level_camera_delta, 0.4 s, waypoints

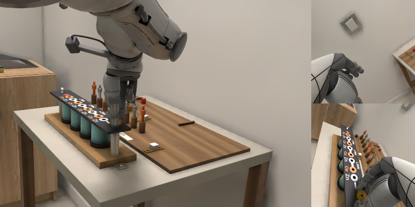R -67 242 702, 0 100 0, -3 0 100, 16, tips 16 34 134, 26 66 135, 7 66 135, -11 47 60. L -364 37 1230, 0 100 0, -81 0 -59, 104, tips 9 10 133, 25 -112 135, 6 -113 135, -11 -113 131. Base. Camera 343, 2 28 96, 100 -7 0

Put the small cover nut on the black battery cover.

R500500500500480500499t500500500i500500499m500500500r500500500 L499500500 B500500500
